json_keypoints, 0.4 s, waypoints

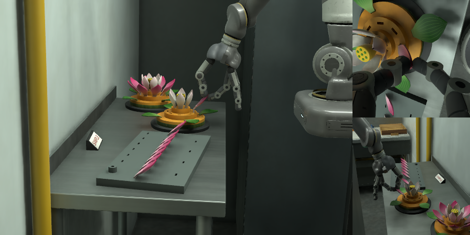R 429 -193 119, 35 -4 -94, -93 6 -35, 0, tips 0 -13 176, 30 108 169, 0 11 178, -30 109 169. Base. Camera 497 1747 527, 2 -97 -25, -100 -3 2
{"arm": {"points": [387.6, -188.9, 231.3, 439.0, -193.8, 122.5, 420.0, -192.5, 115.4], "thumb": [0.0, -12.8, 175.9], "index": [30.3, 108.2, 169.0], "middle": [0.0, 10.8, 178.3], "ring": [-30.3, 108.9, 168.8]}, "base": [0.0, 0.0, 0.000]}

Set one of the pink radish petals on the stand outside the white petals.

{"arm": {"points": [387.8, -188.9, 228.6, 439.3, -193.7, 119.8, 420.1, -192.4, 112.7], "thumb": [0.0, -9.5, 174.7], "index": [30.3, 107.9, 169.3], "middle": [0.0, 4.6, 176.2], "ring": [-30.3, 108.6, 169.0]}, "base": [0.0, 0.0, -0.001]}
